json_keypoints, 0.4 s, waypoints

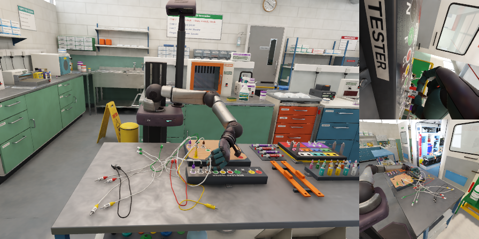R 618 232 69, 19 -86 -47, 98 18 6, 1, tips 18 35 107, 22 55 109, 7 45 63, -10 43 56, -22 42 51. Base. Camera 1384 43 506, -95 8 -30, 7 100 5
{"arm": {"points": [594.9, 335.4, 125.4, 607.8, 229.9, 68.7, 628.1, 233.7, 70.0], "thumb": [18.3, 34.7, 106.7], "index": [22.2, 55.4, 109.0], "middle": [6.7, 45.3, 62.6], "ring": [-10.1, 42.7, 55.7], "little": [-21.9, 41.9, 50.7]}, "base": [0.0, 0.0, 0.000]}

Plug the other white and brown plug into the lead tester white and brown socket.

{"arm": {"points": [592.7, 335.5, 118.2, 605.4, 231.0, 59.8, 625.1, 234.7, 61.0], "thumb": [21.6, 54.9, 94.6], "index": [23.1, 36.4, 94.1], "middle": [6.8, 44.6, 62.7], "ring": [-10.6, 42.3, 56.2], "little": [-21.2, 41.2, 51.3]}, "base": [0.0, -0.1, 0.000]}
